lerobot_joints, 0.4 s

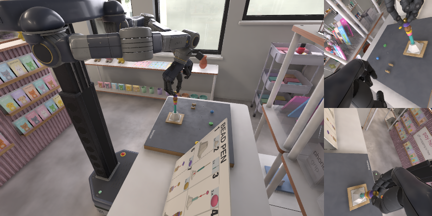R joints -7 93 -101 58 107 -108 -161, 452 21 192, 12 12 -99, -68 -71 -17, 9, tips 15 35 124, 23 60 125, 7 59 124, -10 40 64, -21 40 58. L joints 75 87 -102 112 80 -43 3, 447 234 166, 0 0 -100, -82 57 0, 18, tips 17 -24 106, 17 -70 108, 6 -43 74, -10 -40 66, -22 -39 60. Torso joints 698. Base. Camera 602 -642 577, -26 78 -58, 96 29 -4
{"right_j1.pos": -7.4, "right_j2.pos": 93.1, "right_j3.pos": -100.8, "right_j4.pos": 57.7, "right_j5.pos": 107.0, "right_j6.pos": -108.4, "right_j7.pos": -161.1, "right_grip.pos": 10, "right_thumb_x.pos": 15.2, "right_thumb_y.pos": 35.1, "right_thumb_z.pos": 123.7, "right_index_x.pos": 23.4, "right_index_y.pos": 59.8, "right_index_z.pos": 125.0, "right_middle_x.pos": 6.5, "right_middle_y.pos": 58.9, "right_middle_z.pos": 124.5, "right_ring_x.pos": -9.9, "right_ring_y.pos": 40.4, "right_ring_z.pos": 63.7, "right_little_x.pos": -21.0, "right_little_y.pos": 39.7, "right_little_z.pos": 57.5, "left_j1.pos": 75.4, "left_j2.pos": 86.8, "left_j3.pos": -102.4, "left_j4.pos": 111.6, "left_j5.pos": 80.5, "left_j6.pos": -42.7, "left_j7.pos": 3.2, "left_grip.pos": 19, "left_thumb_x.pos": 16.7, "left_thumb_y.pos": -23.9, "left_thumb_z.pos": 106.3, "left_index_x.pos": 16.9, "left_index_y.pos": -70.1, "left_index_z.pos": 107.7, "left_middle_x.pos": 6.3, "left_middle_y.pos": -43.3, "left_middle_z.pos": 73.9, "left_ring_x.pos": -9.6, "left_ring_y.pos": -40.5, "left_ring_z.pos": 65.9, "left_little_x.pos": -21.5, "left_little_y.pos": -39.3, "left_little_z.pos": 59.6, "t1.pos": 698.3, "forward.pos": 0.0, "left.pos": 0.0, "turn_left.pos": 0.0}

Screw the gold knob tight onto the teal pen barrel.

{"right_j1.pos": -6.3, "right_j2.pos": 92.2, "right_j3.pos": -100.0, "right_j4.pos": 56.3, "right_j5.pos": 109.4, "right_j6.pos": -106.8, "right_j7.pos": -152.9, "right_grip.pos": 0, "right_thumb_x.pos": 15.3, "right_thumb_y.pos": 40.2, "right_thumb_z.pos": 122.6, "right_index_x.pos": 22.9, "right_index_y.pos": 56.8, "right_index_z.pos": 124.3, "right_middle_x.pos": 6.5, "right_middle_y.pos": 56.0, "right_middle_z.pos": 124.3, "right_ring_x.pos": -9.9, "right_ring_y.pos": 40.4, "right_ring_z.pos": 60.8, "right_little_x.pos": -21.0, "right_little_y.pos": 39.5, "right_little_z.pos": 54.8, "left_j1.pos": 75.3, "left_j2.pos": 86.3, "left_j3.pos": -103.0, "left_j4.pos": 111.4, "left_j5.pos": 79.8, "left_j6.pos": -42.3, "left_j7.pos": 3.3, "left_grip.pos": 19, "left_thumb_x.pos": 16.5, "left_thumb_y.pos": -24.3, "left_thumb_z.pos": 106.3, "left_index_x.pos": 17.0, "left_index_y.pos": -70.1, "left_index_z.pos": 107.7, "left_middle_x.pos": 6.3, "left_middle_y.pos": -43.4, "left_middle_z.pos": 73.3, "left_ring_x.pos": -9.6, "left_ring_y.pos": -40.5, "left_ring_z.pos": 65.3, "left_little_x.pos": -21.4, "left_little_y.pos": -39.3, "left_little_z.pos": 59.6, "t1.pos": 702.0, "forward.pos": 0.0, "left.pos": 0.0, "turn_left.pos": 0.0}
